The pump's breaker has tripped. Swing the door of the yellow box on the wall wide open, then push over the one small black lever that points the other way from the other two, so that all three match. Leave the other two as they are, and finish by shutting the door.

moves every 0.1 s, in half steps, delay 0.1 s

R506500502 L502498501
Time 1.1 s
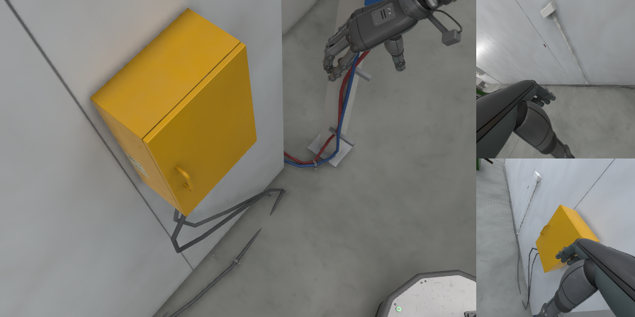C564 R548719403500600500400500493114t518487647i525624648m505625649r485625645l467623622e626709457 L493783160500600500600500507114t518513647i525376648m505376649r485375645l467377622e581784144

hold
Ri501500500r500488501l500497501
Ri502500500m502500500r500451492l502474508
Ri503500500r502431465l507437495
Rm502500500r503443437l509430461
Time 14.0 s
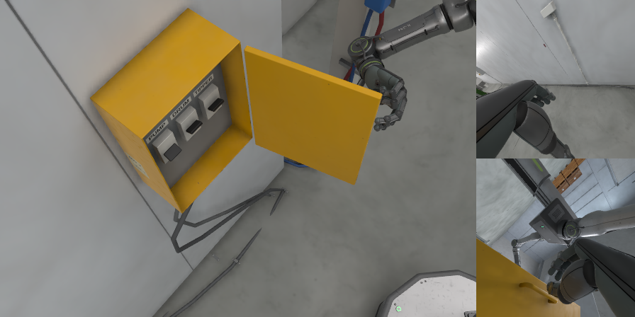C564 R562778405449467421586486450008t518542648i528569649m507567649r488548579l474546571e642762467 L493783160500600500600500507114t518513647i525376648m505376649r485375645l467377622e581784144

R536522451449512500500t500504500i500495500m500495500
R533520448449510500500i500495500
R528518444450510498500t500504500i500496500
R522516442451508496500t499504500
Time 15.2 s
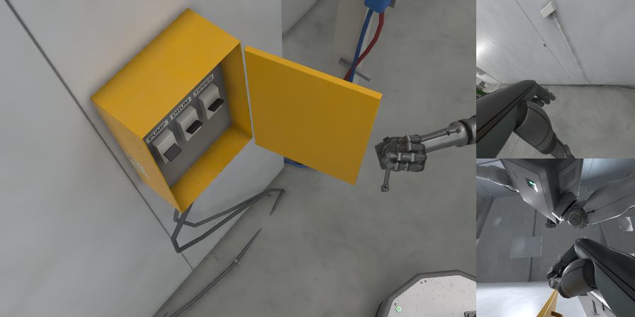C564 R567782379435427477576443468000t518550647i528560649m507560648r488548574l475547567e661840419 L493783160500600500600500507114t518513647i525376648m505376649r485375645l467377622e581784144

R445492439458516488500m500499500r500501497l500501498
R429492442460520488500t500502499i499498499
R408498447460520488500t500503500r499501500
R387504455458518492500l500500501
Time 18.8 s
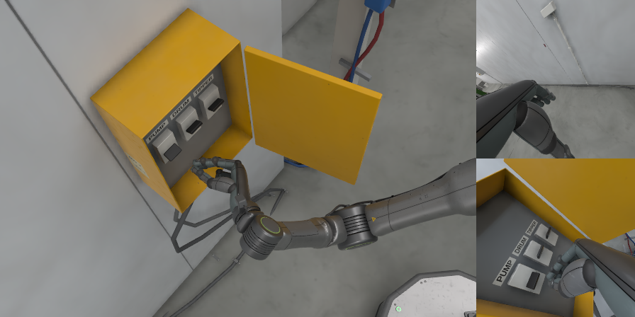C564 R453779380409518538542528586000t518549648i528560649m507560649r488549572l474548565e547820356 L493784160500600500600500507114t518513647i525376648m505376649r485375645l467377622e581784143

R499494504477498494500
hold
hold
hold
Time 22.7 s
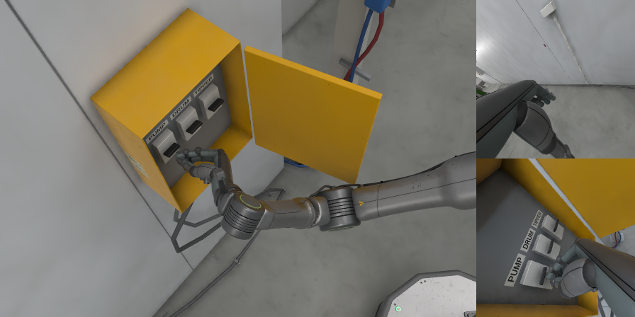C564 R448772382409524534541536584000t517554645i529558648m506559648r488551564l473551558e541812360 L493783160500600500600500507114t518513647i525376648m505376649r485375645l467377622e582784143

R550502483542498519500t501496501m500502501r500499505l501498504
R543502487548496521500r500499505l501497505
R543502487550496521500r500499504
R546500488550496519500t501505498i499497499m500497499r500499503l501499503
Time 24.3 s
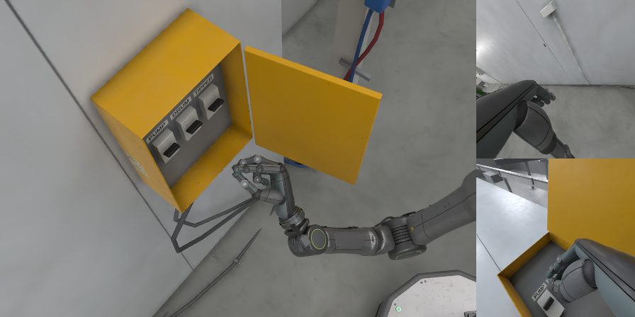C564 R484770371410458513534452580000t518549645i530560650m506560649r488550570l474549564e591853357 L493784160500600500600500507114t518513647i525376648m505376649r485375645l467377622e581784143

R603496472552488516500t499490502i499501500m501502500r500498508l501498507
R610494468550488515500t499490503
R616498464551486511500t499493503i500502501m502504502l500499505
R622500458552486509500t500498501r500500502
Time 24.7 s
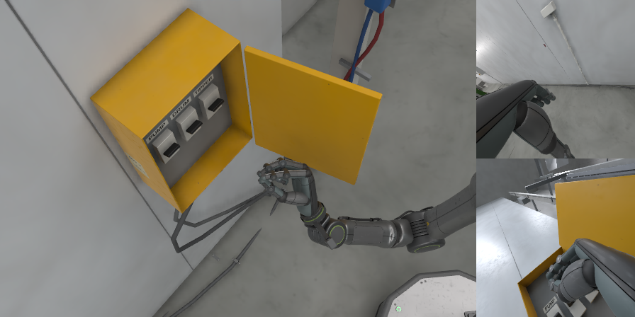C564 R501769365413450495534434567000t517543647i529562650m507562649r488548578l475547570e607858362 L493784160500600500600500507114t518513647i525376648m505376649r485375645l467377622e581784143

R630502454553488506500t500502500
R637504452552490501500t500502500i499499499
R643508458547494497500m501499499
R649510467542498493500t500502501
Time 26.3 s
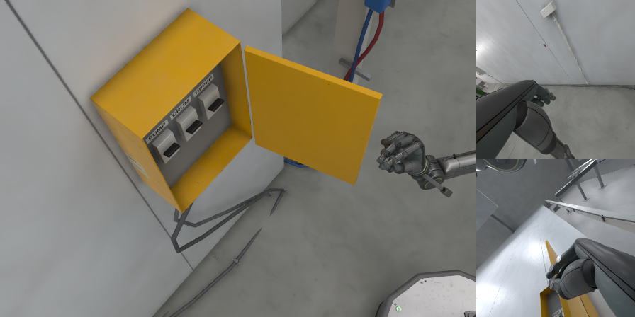C564 R566790388419462454509416553000t518549647i529561649m507560648r489548571l475548564e685829420 L493783160500600500600500507114t518513647i525376648m505376649r485375645l467377622e581784144

R420554585489472488500t501501500r499501501l500500501
R415544557493478489500
R431528533496484492500t501502500m500499500r500500501
R458514517l501500501 L504498499
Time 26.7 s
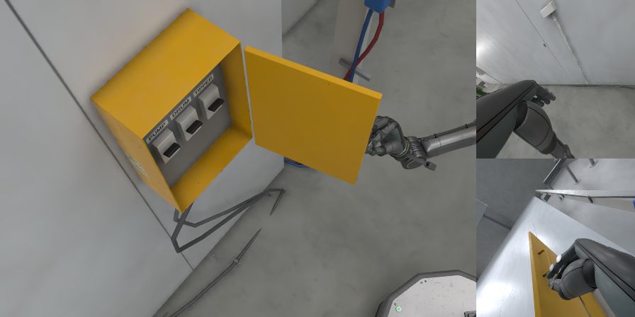C564 R555799400425465444495418557000t518549647i529561649m507560648r488549571l474548564e672827430 L493783160500600500600500507114t518513647i525376648m505376649r485375645l467377622e581784144

Ri499499500
hold
Ri499498500
R502500501
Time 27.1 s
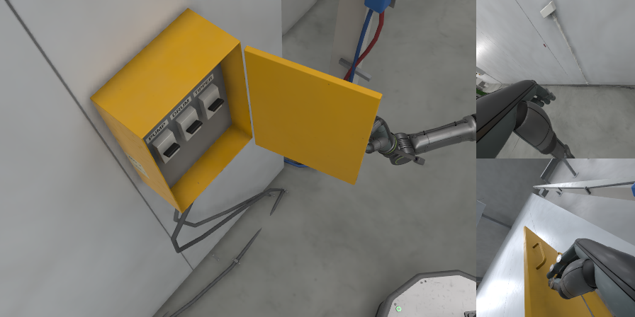C564 R551800402426466442493419558000t518549647i528561649m507560649r488549572l475548565e670827431 L493783160500600500600500507114t518513647i525376648m505376649r485375645l467377622e581784144

R501500498i500498499
R497500484500504500500
R490498467501508498500
R482498447503512497500
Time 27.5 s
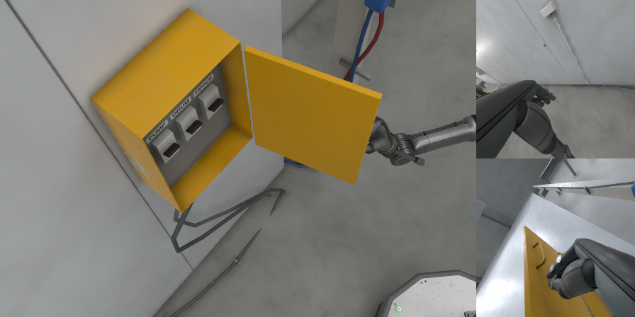C564 R550800400425466444493419558000t518549647i529560649m507560649r488549572l475548565e670829429 L493783160500600500600500507114t518513647i525376648m505376649r485375645l467377622e581784144

R472496433504516495500
R459498416504518493500
R445496403504522493500
R427496392505524491500
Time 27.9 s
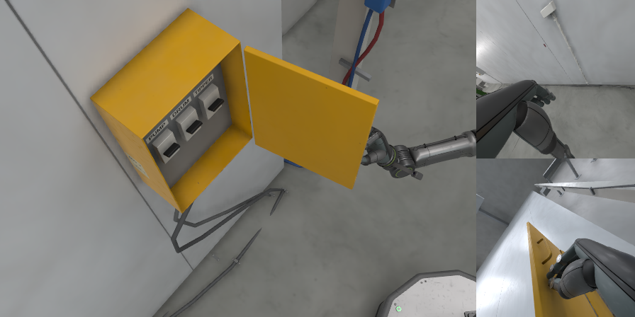C564 R545800390420469449496418557000t518549647i529560649m507560649r488549572l475548565e668841415 L493783160500600500600500507114t518513647i525376648m505376649r485375645l467377622e581784144

R414496388508526490500
R400496391506528487500
R391496399506528487500
R381496410506528487500
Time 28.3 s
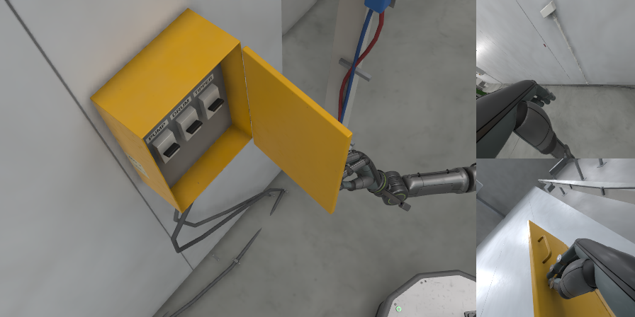C564 R531800373411474461500417555000t518549647i529560649m507560649r488549572l475548565e655856388 L493784160500600500600500507114t518513647i525376648m505376649r485375645l467377622e581784144

R372498422506528487500
R366498435505528487500
R359498447505528487500
R356496459503528486500
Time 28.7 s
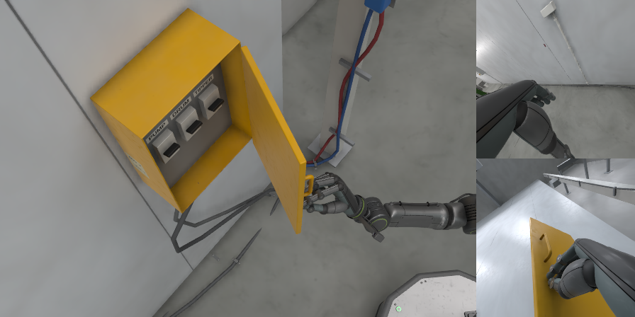C564 R510800361405481476504415553000t518549647i529560649m507560649r488549572l475548565e635861367 L493784160500600500600500507114t518513647i525376648m505376649r485375645l467377622e581784144

R353496473503530486500
R352496487501530485500t502515495i497492497m500493497r500500501
R352498500501530485500t504528488i496486494m499487493r500500499l500500499
R353498515501530485500t505534482i495482491m499484490r500501497l500501498
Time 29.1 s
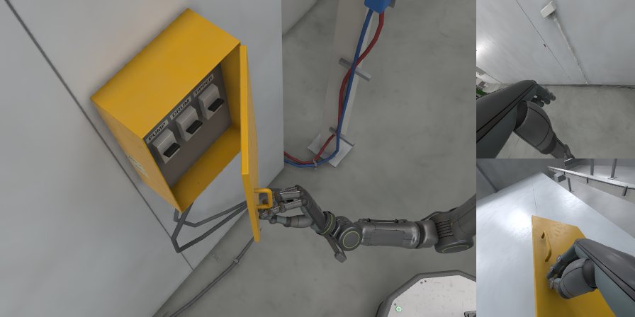C564 R487800357401487491506414551000t518551647i528560649m507559648r488549572l475548565e613859359 L493784160500600500600500507114t518513647i525376648m505376649r485375645l467377622e581784144

R357498527500530487500t504532483i495483492l500501497
R373498537500528487500i495481491m501488493r500501497
R391498541499526489500r500501497l500501498
R414498542499522489500t504522488i499482492m500492495r500501497l500501498
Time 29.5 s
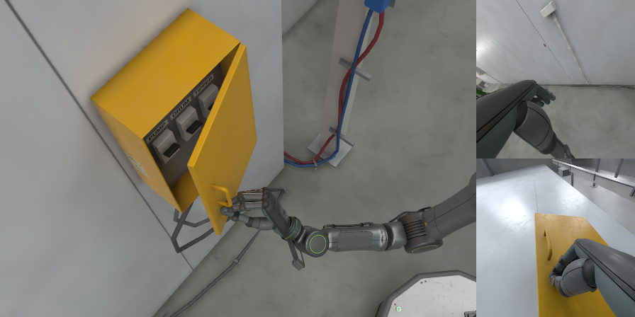C564 R462800362400494507508414550000t519556645i530560649m506554646r488550568l474549562e592853361 L493784160500600500600500507114t518513647i525376648m505376649r485375645l467377622e581784143

R431496540499518491500t501513493i495490496m500496498r500501497l500501498
R447498537498514493500t500505497i497495498m500501500r499501497l500501498
R457498532498512495500t499497500i500497499m501505502r499501497l500501498
R466498526499510496500t498494501i500499500m501506503r500501499l500500499
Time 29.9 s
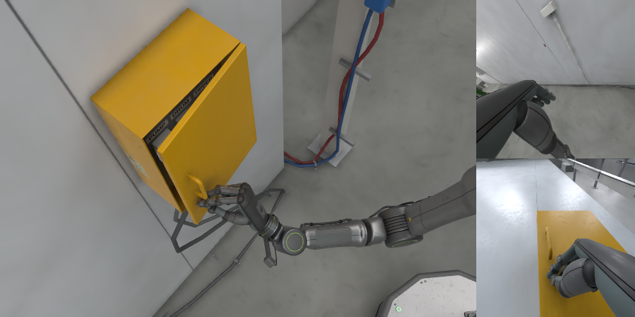C564 R453800367401498514509413549000t519556644i529562650m506554646r488551565l473551559e582849364 L493784160500600500600500507114t518513647i525376648m505376649r485375645l467377622e581784143

R473498523499510497500t498494501m500506503r500500503l501498502
R482498515m500505503r500499505l502498504
R495494509t498495501r500498505l502498505
R517484493m500505503r500499504
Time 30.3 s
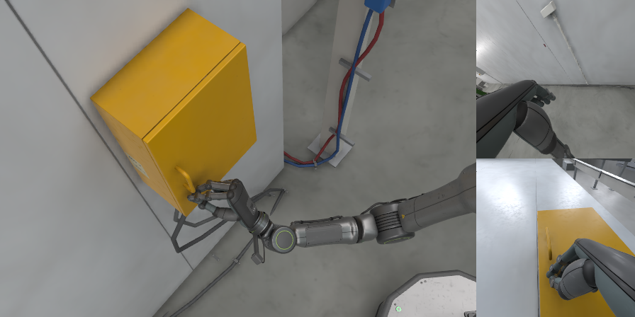C564 R448800370402499519510413549000t519554644i530562650m506555646r488551568l474549562e578846364 L493784160500600500600500507114t518513647i525376648m505376649r485375645l467377622e581784143

R541464480t499495501m499506503
R567446464r500499501l500500501
R584430453r500499501
R594422448500500500500t500505499i499497499m500497499l500500501
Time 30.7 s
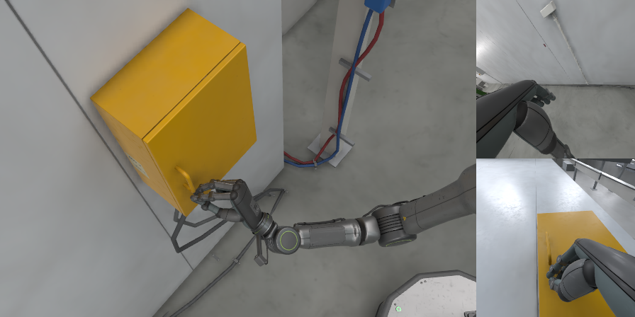C564 R454795366402500520510414549000t518549645i529561650m505561649r488549571l474548564e583849360 L493784160500600500600500507114t518513647i525376648m505376649r485375645l467377622e581784143

R592422449t501512496i498494497m500494497r500500501
R583432457t500495502i501509502m502509502r500500502l501500502
R567444466t500467506i504536505m500537505r500498503l500500502
R543464479t499441503i504552501m500554502r500499506l500500503
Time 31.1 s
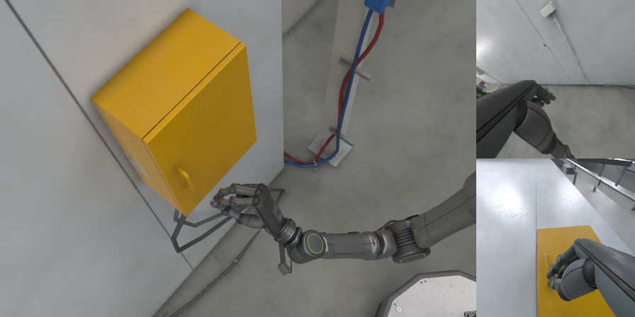C564 R468783358402501520509413549000t518549646i530566651m506565650r488549573l474548566e590852349 L493784160500600500600500507114t518513647i525376648m505376649r485375645l467377622e581784143

Rt500450500i499544498m501541499
R509492499t500470497i497526496m502525496r500500503l500500502
Rt500490498i497510498m501511498r500500501
Ri498503499l500499501
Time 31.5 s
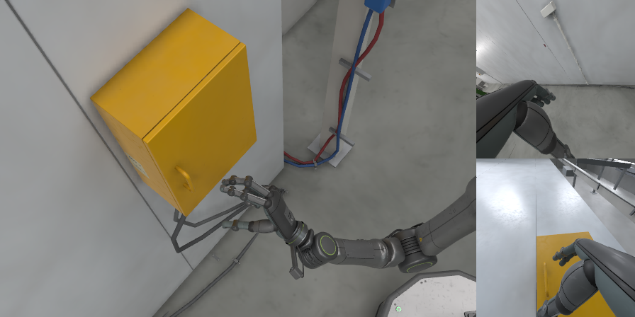C564 R472780356402500520510413549109t518491648i530620650m507617650r488548578l474548569e591852346 L493784160500600500600500507114t518513647i525376648m505376649r485375645l467377622e581784143

R503498503l501499501
Rm501500499
Rt500501501l501499501
hold
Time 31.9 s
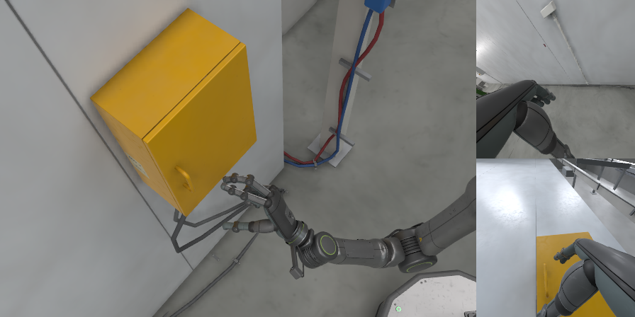C564 R472780356402500519510413549111t517491648i528618650m507620649r488548579l475547570e591852346 L493784160500600500600500507114t518513647i525376648m505376649r485375645l467377622e581784143

hold
hold
hold
hold
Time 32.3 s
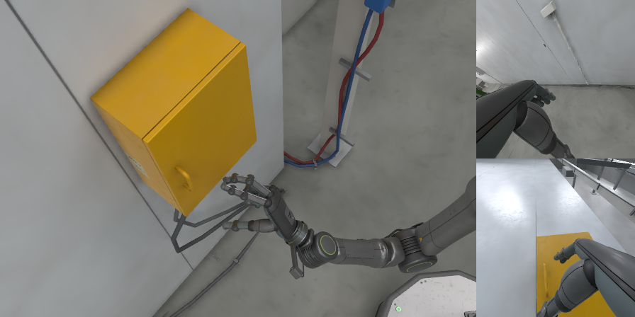C564 R472780356402500519510413549109t518492648i528618650m508620649r488548579l475546571e591852346 L493784160500600500600500507114t518513647i525376648m505376649r485375645l467377622e581784143

hold
hold
hold
hold
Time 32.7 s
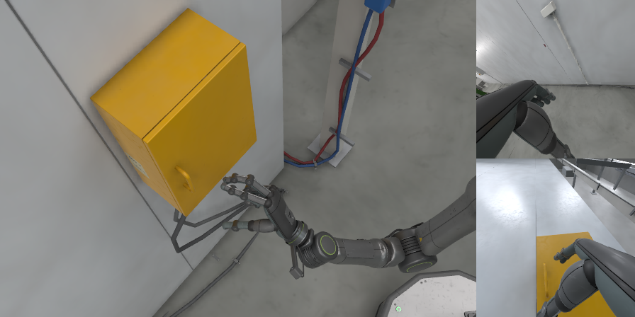C564 R472780356402500519510413549109t518492648i528618650m508620649r488548579l475546571e591852346 L493784160500600500600500507114t518513647i525376648m505376649r485375645l467377622e581784143

hold
hold
hold
hold
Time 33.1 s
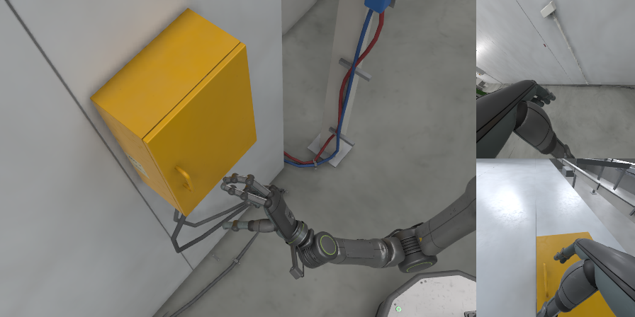C564 R472780356402500519510413549109t518492648i528618650m508620649r488548579l475546571e591852346 L493784160500600500600500507114t518513647i525376648m505376649r485375645l467377622e581784143

done
